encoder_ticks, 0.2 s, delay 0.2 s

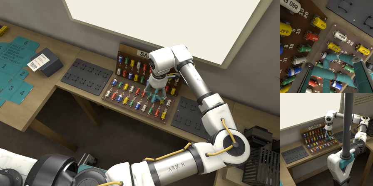R joints 96 64 -88 102 -91 91 47, 519 -293 36, 0 0 -100, -99 16 0, 31, tips 0 53 154, 7 2 198, -5 2 198. Torso joints 246. Base. Camera 95 -335 873, 45 13 -88, 24 -97 -2
3143,2777,1051,3204,1018,3082,2581,31,0,53,154,7,2,198,-5,2,198,246,0,0,2048

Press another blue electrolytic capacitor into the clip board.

3151,2775,1058,3204,1024,3097,2583,34,0,53,154,-5,6,201,-6,7,203,245,0,0,2048
